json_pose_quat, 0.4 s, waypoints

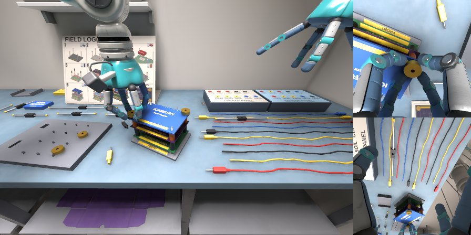R 472 -300 205, -2 15 -99, -82 56 10, 116, tips 0 -65 123, 96 0 109, 0 65 123, -96 0 109. L 420 114 100, 0 0 -100, -66 75 0, 26, tips 0 20 122, 19 0 122, 0 -20 122, -20 0 122. Base. Head 0 34. Camera 165 0 261, 82 0 -57, 0 -100 0
{"right": {"position": [0.472, -0.300, 0.205], "rotation": [0.027, -0.464, 0.882, 0.073], "gripper": 0.116, "thumb": [0.000, -0.065, 0.123], "index": [0.096, 0.000, 0.109], "middle": [0.000, 0.065, 0.123], "ring": [-0.096, 0.000, 0.109]}, "left": {"position": [0.420, 0.114, 0.100], "rotation": [0.001, -0.355, 0.935, 0.002], "gripper": 0.026, "thumb": [0.000, 0.020, 0.122], "index": [0.019, 0.000, 0.122], "middle": [0.000, -0.020, 0.122], "ring": [-0.020, 0.000, 0.122]}, "base": [0.000, 0.000, 0.000], "head": [0.002, 0.600]}

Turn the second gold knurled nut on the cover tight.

{"right": {"index": [0.096, 0.000, 0.108], "middle": [0.000, 0.064, 0.123], "ring": [-0.096, 0.000, 0.108]}, "left": {"position": [0.421, 0.113, 0.101], "rotation": [0.000, -0.725, 0.689, 0.003], "gripper": 0.030, "thumb": [0.000, 0.022, 0.123], "index": [0.022, 0.000, 0.123], "middle": [0.000, -0.022, 0.123], "ring": [-0.022, 0.000, 0.123]}}
